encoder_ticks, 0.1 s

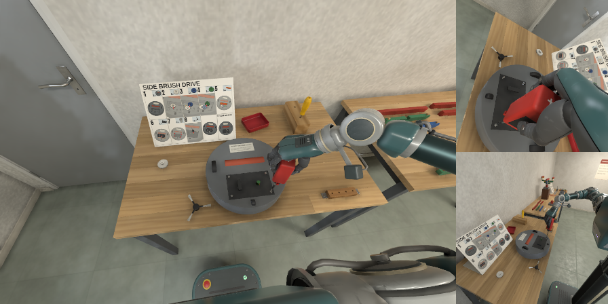R joints 6 90 -16 129 107 -50 -40, 366 -218 1038, 1 3 -100, 36 93 3, 36, tips 17 23 124, 22 74 126, 3 74 126, -12 61 120, -27 66 109. Torso joints 780. Base. Camera 125 -16 1493, 58 -8 -81, -14 -99 0
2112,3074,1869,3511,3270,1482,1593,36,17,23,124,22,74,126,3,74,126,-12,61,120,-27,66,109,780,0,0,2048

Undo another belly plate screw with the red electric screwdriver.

2111,3062,1867,3508,3257,1477,1596,21,19,52,114,21,55,121,4,60,122,-12,60,121,-27,66,109,780,0,0,2048
